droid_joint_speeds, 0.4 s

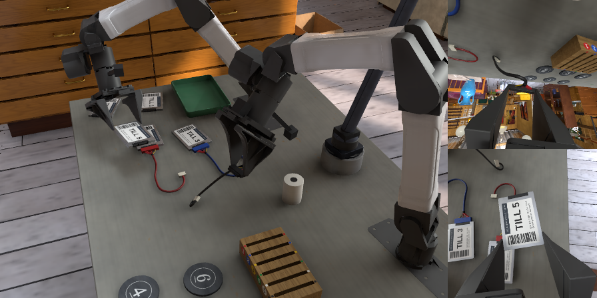R joints -16 36 77 77 55 61, 452 -281 916, 3 59 -81, 98 12 13, 69. L joints 63 11 97 58 133 58, 300 27 944, 69 16 -71, -6 99 15, 45. Camera 660 650 1534, -36 -71 -61, -89 46 -1

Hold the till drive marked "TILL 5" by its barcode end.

[0.41, -0.20, 0.14, -0.08, -0.09, -0.09, 0.21, -0.02, -0.38, 0.42, -0.51, -0.09, -0.97, 0.54]
